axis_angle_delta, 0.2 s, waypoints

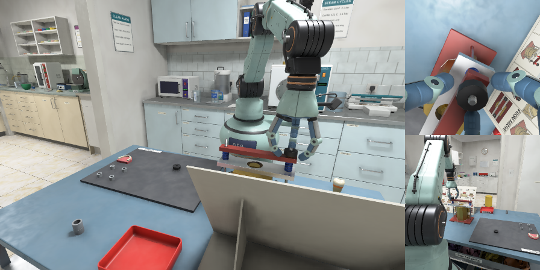R 555 229 1060, 1 0 -100, 100 -4 1, 44, tips 0 -30 146, 26 15 147, -26 15 147. Base. Camera 1071 222 1262, -86 -39 -32, -41 91 0

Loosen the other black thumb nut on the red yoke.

position: 0.0 0.0 0.0; rotation: 0.02 0.01 -1.00 27.0; gripper: 4.4; thumb: 0.0 -0.1 -0.1; index: 0.0 0.1 0.0; middle: 0.0 0.0 0.0
base: 0.0 0.0 0.0
